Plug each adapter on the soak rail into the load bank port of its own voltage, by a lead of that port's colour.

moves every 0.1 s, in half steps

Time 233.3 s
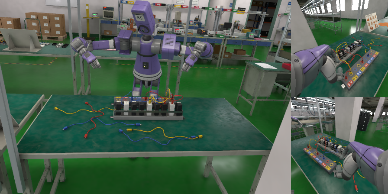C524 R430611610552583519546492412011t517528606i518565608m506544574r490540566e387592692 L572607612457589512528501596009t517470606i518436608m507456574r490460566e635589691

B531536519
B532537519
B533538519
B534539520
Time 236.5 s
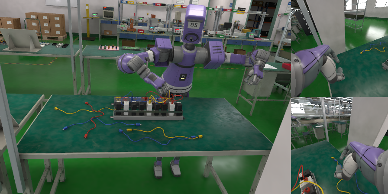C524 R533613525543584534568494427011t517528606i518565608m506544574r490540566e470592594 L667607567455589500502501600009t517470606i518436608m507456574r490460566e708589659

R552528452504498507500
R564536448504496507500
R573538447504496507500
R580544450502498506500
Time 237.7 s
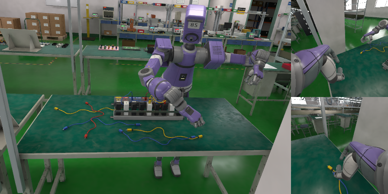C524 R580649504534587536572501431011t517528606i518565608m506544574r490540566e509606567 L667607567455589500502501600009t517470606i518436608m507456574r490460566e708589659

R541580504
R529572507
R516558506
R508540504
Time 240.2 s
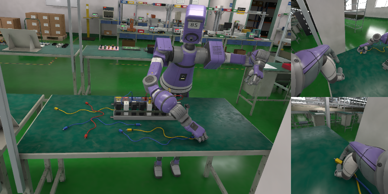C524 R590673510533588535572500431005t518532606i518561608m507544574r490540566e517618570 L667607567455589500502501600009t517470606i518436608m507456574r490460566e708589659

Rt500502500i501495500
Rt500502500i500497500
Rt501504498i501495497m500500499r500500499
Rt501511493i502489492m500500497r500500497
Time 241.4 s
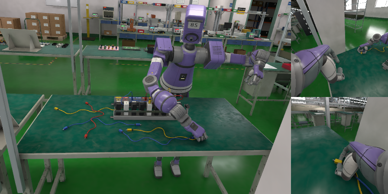C524 R590674510533588535572500431001t518535605i520558607m507544566r490541558e517618570 L667607567455589500502501600009t517470606i518436608m507456574r490460566e708589659

hold
hold
R497482502499500498500m500501498r500501499
R489460502497500499500
R473440503491496501500
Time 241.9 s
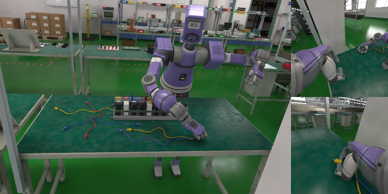C524 R589670510534588534572499431002t518535605i520558607m507545563r490543556e514617570 L667607567455589500502501600009t517470606i518436608m507456574r490460566e708589659

R459432507487492502500
R441430512481490503500t501508496i501491495
R429434516474486505500t501510495i501489494
R424442519473484506500t502512494i502487493
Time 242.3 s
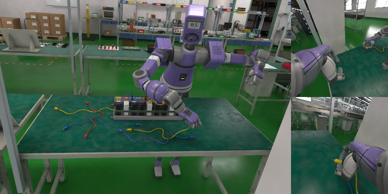C524 R577655512529593522577491437002t518535605i520558608m507545563r490543556e498610574 L667607567455589500502501600009t517470606i518436608m507456574r490460566e708589659

R424448519473482506500t502514493i502486491
R425456521470482505500t502516492i503484490
R426460522470482505500t503517490i504482488
R427466524471480507500
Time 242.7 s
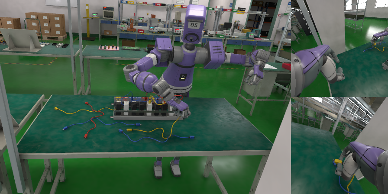C524 R560645516523597504585482451002t518535606i519557608m507545563r490543556e483605583 L667607567455589500502501600009t517470606i518436608m507456574r490460566e708589659

R430468524469478508500t503519489i503481487
R434472524470478505500
R435474526470480505500
R437476527471480507500
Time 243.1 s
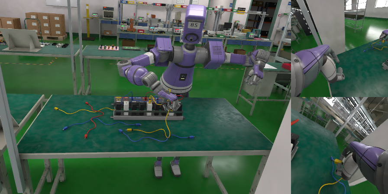C524 R545638521519597484593477470002t518535606i519557608m507545563r490543556e472601594 L667607567455589500502501600009t517470606i518436608m507456574r490460566e708589659

R439478528469478508500t502515492i503485490r500501499
R444482527471476507500t502511495i502488493m500500499
R444484527471476507500t502509496i502490495
R445486529471476507500t502510495i502490494
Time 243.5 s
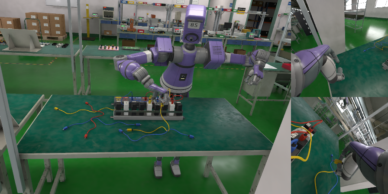C524 R532634526518592465597478492002t518534606i520557608m507545562r490544555e464596606 L667607567455589500502501600009t517470606i518436608m507456574r490460566e708589659

R448488530473476506500t501509496
R450488530473474506500m500500501
R455490530473474506500
R456492531472474504500t502509496
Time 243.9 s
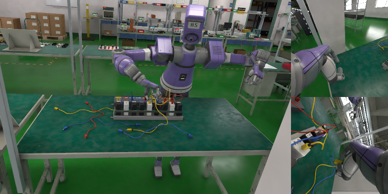C524 R521631533522584450597483515002t518534606i519557608m507545562r490544555e459588618 L667607567455589500502501600009t517470606i518436608m507456574r490460566e708589659

R459494532472472504500
R460496531473472503500
R462498532473472503500
R467500534475472502500
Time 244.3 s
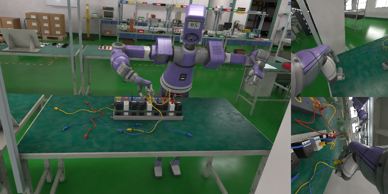C524 R512629539532572439592491538002t518534606i519557608m507545563r490544555e458580626 L667607567455589500502501600009t517470606i518436608m507456574r490460566e708589659

R470500534475472502500
R473504535474470500500
R476508537476470499500
R481510536476472497500
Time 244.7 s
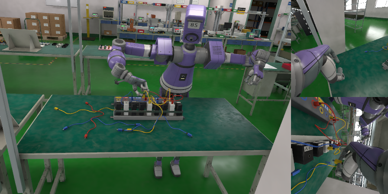C524 R507629547546560435582500558002t518534606i519557608m507545563r490544555e457575631 L667607567455589500502501600009t517470606i518436608m507456574r490460566e708589659

R487512535480472494500
R494518530483476497500
R498522523488482496500
R500522514493488497500
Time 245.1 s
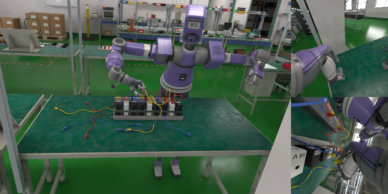C524 R506632554560549437570506571002t518534606i519557608m507545563r490544555e457575632 L667607567455589500502501600009t517470606i518436608m507456574r490460566e708589659

R501518509497494499500
R501510504
hold
R500502500500500500500
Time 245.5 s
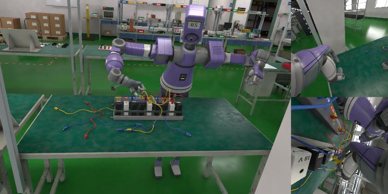C524 R506635555562548438568506573002t518534606i519557608m507545563r490544555e457576631 L667607567455589500502501600009t517470606i518436608m507456574r490460566e708589659

hold
hold
hold
hold
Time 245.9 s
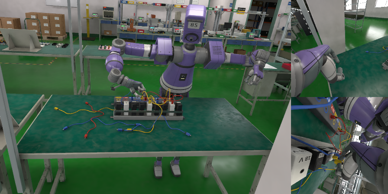C524 R506635555562548438568506573002t518534606i519557608m507545563r490544555e457576631 L667607567455589500502501600009t517470606i518436608m507456574r490460566e708589659

R501510497499500498500
R502520496498498497500
R501518497
R502510499
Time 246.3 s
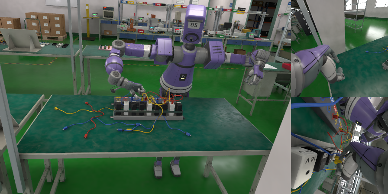C524 R506638555563547438568506573002t518534606i519557608m507545563r490544555e457578629 L667607567455589500502501600009t517470606i518436608m507456574r490460566e708589659

R500506500
R500506500
R500506500
R500504500
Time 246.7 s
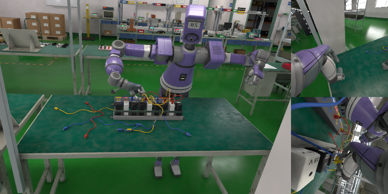C524 R506639555563547438568506573002t518534606i519557608m507545563r490544555e457578629 L667607567455589500502501600009t517470606i518436608m507456574r490460566e708589659

R500504500
R500504500
R500504500
R499506498
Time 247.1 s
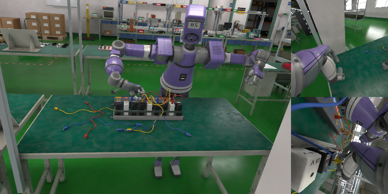C524 R506640555563547438568506573002t518534606i519557608m507545563r490544555e457579629 L667607567455589500502501600009t517470606i518436608m507456574r490460566e708589659

Rt503510496i501490494
Rt503512494i502488492
R500504500t503514493i503486491
Rt502516491i503485490
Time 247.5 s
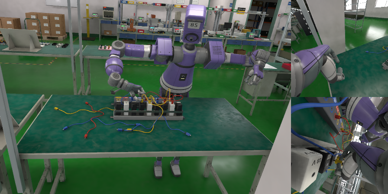C524 R506640555563547438568506573002t519534607i518557608m507545563r490544555e457579628 L667607567455589500502501600009t517470606i518436608m507456574r490460566e708589659

Rt502518490i504484489
Rt502520489i504482488
hold
hold
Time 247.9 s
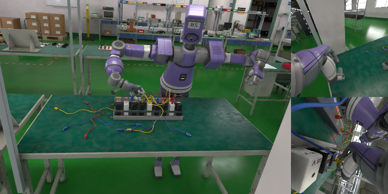C524 R506640555563547438568506573002t519534607i518557608m507545563r490544555e457579628 L667607567455589500502501600009t517470606i518436608m507456574r490460566e708589659

R500504500i504482487
R499506498
R497508499
R497510499
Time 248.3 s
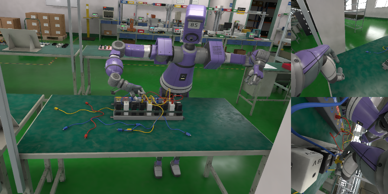C524 R506641555563547438568506573002t519535607i519557608m507545563r490544555e457579628 L667607567455589500502501600009t517470606i518436608m507456574r490460566e708589659

R500512500
R498514501
R497514499
R499512498
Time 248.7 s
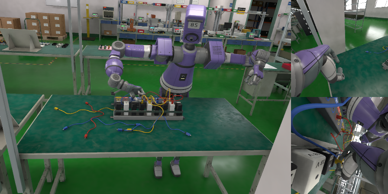C524 R506642555563546438568506573002t519535607i518557608m507545563r490544555e457580628 L667607567455589500502501600009t517470606i518436608m507456574r490460566e708589659

hold
R497512499
hold
R496512498
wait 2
R497506499t502515492i503484490
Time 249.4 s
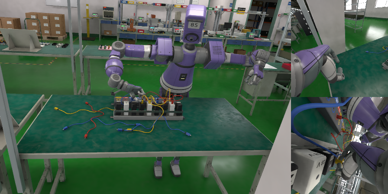C524 R506642555563546438568506573002t518535607i518557608m507545563r490544555e457580628 L667607567455589500502501600009t517470606i518436608m507456574r490460566e708589659

R499500498500500500500t502510495i503488493
R499496498t501508496i502491494
R499494498t500506497i499491494
Rt498505497i494493496
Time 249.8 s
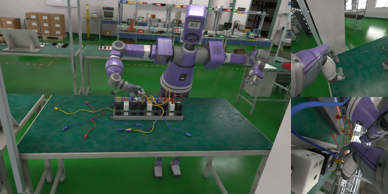C524 R506642555563547438568506573002t519535607i521558609m507545563r490544555e457579628 L667607567455589500502501600009t517470606i518436608m507456574r490460566e708589659

Rt498504498i498494497
Rt499503498m500500501r500499501
Rt499503498i501495498m500500502r500499502
Ri501496498m500499503r500499503
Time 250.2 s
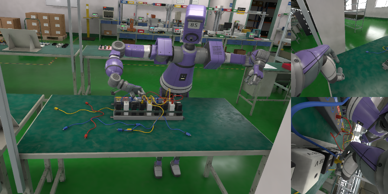C524 R506642554563546438568506573002t519534607i518557608m507545564r490543556e457579628 L667607567455589500502501600009t517470606i518436608m507456574r490460566e708589659

Rm500499503r500499503
Rt499503499m500499503r500499503
Rt499502499
Ri500497499
Rt500501500i500499500m500500499r500500499
Rt500499500i500501500
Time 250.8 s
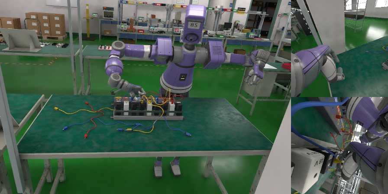C524 R506641554563546438568506573002t519533607i518558609m507544567r490542559e457579628 L667607567455589500502501600009t517470606i518436608m507456574r490460566e708589659

Ri500501500
Rt500498500i500502499
Rt500497500i500502499
Rt500495500i500506500m500500501r500500501
Rt499498500i499505500m500500504r500499504
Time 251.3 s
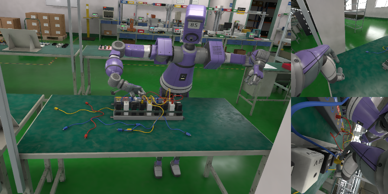C524 R506641554563546438568506573009t519529607i518563608m507544567r490542559e457579628 L667607567455589500502501600009t517470606i518436608m507456574r490460566e708589659

Rm500500506r500499505
Rt499501499m500500506r500499505
R498498501
R493488507r500500502
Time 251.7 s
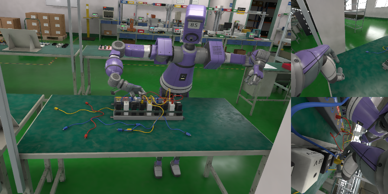C524 R506641555563546438568506573010t518529606i517565608m507543573r490540565e457579628 L667607567455589500502501600009t517470606i518436608m507456574r490460566e708589659

R487478513t500501500
R485470517e499482524
R483466518
R485474514
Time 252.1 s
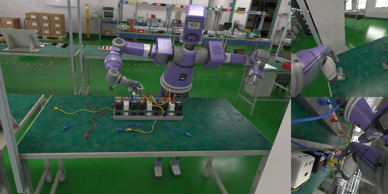C524 R502634558563546438568506573009t518530606i517565608m507543573r490540566e457575633 L667607567455589500502501600009t517470606i518436608m507456574r490460566e708589659

R491484508
R495492503m500500501
hold
hold
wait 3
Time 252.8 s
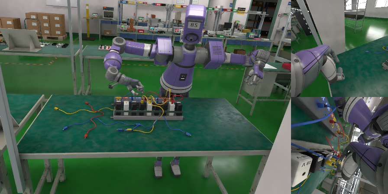C524 R501633559563546438568506573009t518530606i517565608m507543574r490540566e457574634 L667607567455589500502501600009t517470606i518436608m507456574r490460566e708589659

Re498514508
hold
Re498520511
Re498522511
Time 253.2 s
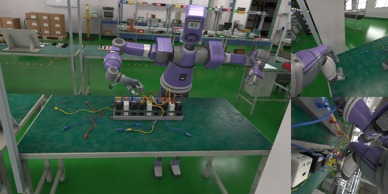C524 R501633559563547438568506573009t518530606i517565608m507543574r490540566e457577636 L667607567455589500502501600009t517470606i518436608m507456574r490460566e708589659

Re498520508
Re499516506
Re498518508
Re499518506
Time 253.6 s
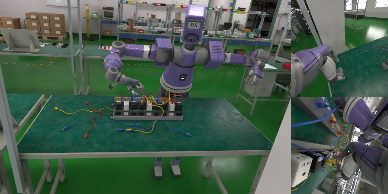C524 R501633559563546438568506573009t518530606i517565608m507543574r490540566e457581637 L667607567455589500502501600009t517470606i518436608m507456574r490460566e708589659

Re499518506
Re499520506
Re500520507 Le499502498
Re500522507 Le499500498
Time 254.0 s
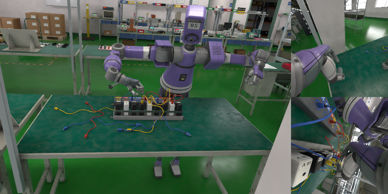C524 R501633559563546438568506573009t518530606i517565608m507543574r490540566e457585639 L667607567455589500502501600009t517470606i518436608m507456574r490460566e708590659

Re502522506 Le499500498
Re503522508
R496496501t500498500i500501499
R487486502503502498500e501510502
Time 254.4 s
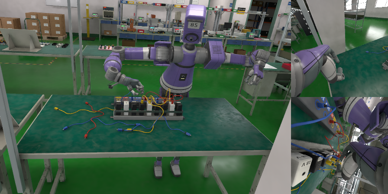C524 R501632559563546438568506573009t518530606i517565608m507543574r490540566e457589640 L667607567455589500502501600009t517470606i518436608m507456574r490460566e708590659

R486478497509506492500e501510502
R502476489516510487500e499498491
R518478481521512484500e498490479
R531482475524514482500e499492477
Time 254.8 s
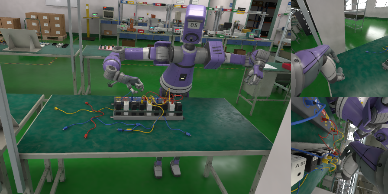C524 R501628557563548439572492569011t518529606i517566607m507543574r490540566e457589638 L667607567455589500502501600009t517470606i518436608m507456574r490460566e708590659

R535486472527516480500e500496478
R538492475528518481500
R537494476530518483500
R535496477530518483500
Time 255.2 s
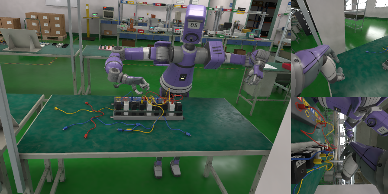C524 R509626551562552442578468554011t518529606i517566607m507543574r490540566e457588633 L667607567455589500502501600009t517470606i518436608m507456574r490460566e708590659

R535498477528520484500
R535500477528520484500
R535500480529520486500
R535502480528522489500
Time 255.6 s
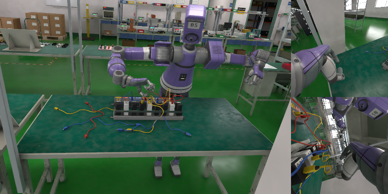C524 R517626546560558445580449533011t518529606i517566607m507543574r490540566e457587630 L667607567455589500502501600009t517470606i518436608m507456574r490460566e708590659

R533502481528522489500
R532502479528522489500
R532504479527522490500
R533504481528522489500
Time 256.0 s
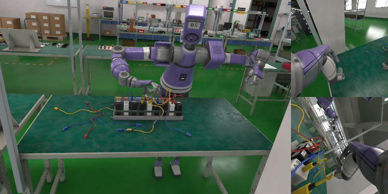C524 R524627542556565449578438507011t518529606i517566607m507543574r490540566e457587628 L667607567455589500502501600009t517470606i518436608m507456574r490460566e708590659

R531504482529524490500
R530506480528524491500
R531506482526524492500
R530506483527524494500
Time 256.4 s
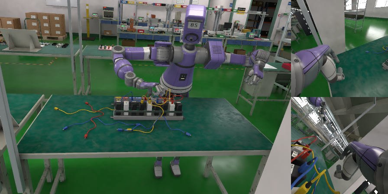C524 R531628538552572454572434479011t518529606i517566607m507543574r490540566e458586625 L667607567455589500502501600009t517470606i518436608m507456574r490460566e708590659

R530506483527526494500
R530508483526526492500
R527510482524526494500
R525510484524524496500
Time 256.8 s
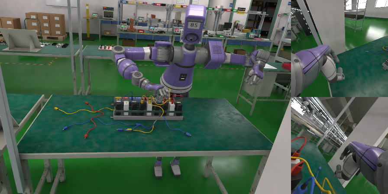C524 R537631534547579460562438452011t518529606i517566607m507543574r490540566e458586621 L667607567455589500502501600009t517470606i518436608m507456574r490460566e708590659

R526508485524524496500
R524506486520522494500
R520504487519522497500
R519508485521524498500
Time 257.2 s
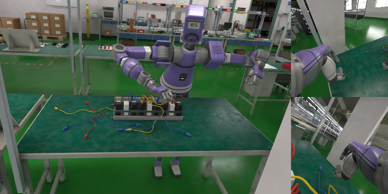C524 R543632531544583466550446433011t518529606i517566607m507543574r490540566e460580613 L667607567455589500502501600009t517470606i518436608m507456574r490460566e708590659

R522514486521526498500e516476456
R526518485522528497500e516486456
R526516485523530495500e521492452
R528516484521530496500e523496451
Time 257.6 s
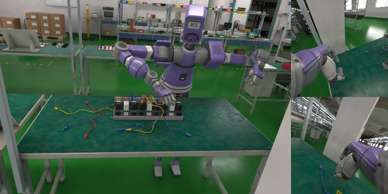C524 R548636528539587471533458415011t518529606i517566607m507543574r490540566e465576603 L667607567455589500502501600009t517470606i518436608m507456574r490460566e708590659

R526516485519530497500e526502452 Le501496504
R526516485519532497500e529508452 Le499496503
R525518484521534496500e532516450
R525524484521534496500e535512448
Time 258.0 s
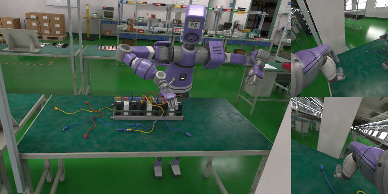C524 R553640525535591477510472405011t518529606i517566607m507543574r490540566e471578593 L667607567455589500502501600009t517470606i518436608m507456574r490460566e708590659

R526522485518534495500e543502445
R526522485516534495500e544496447
R526526485514534496500
R525530484514534496500
